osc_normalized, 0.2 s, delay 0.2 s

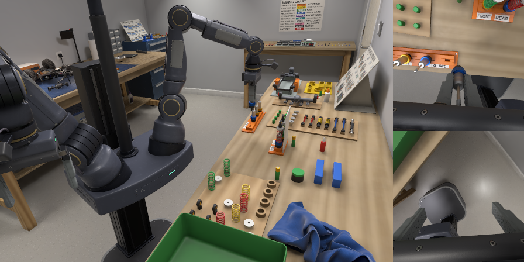R 309 -378 255, 0 1 -100, -39 -92 -1, 110. L 257 495 180, 0 -1 -100, 30 -95 1, 16. Base. Camera 854 -449 589, -64 62 -45, 72 69 -7

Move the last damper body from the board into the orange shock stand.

[0.000, 0.000, 0.000, 0.000, 0.000, 0.000, -1.00, -0.025, 0.030, -0.213, 0.000, 0.000, 0.000, 1.00, 0.000, 0.000, 0.000]
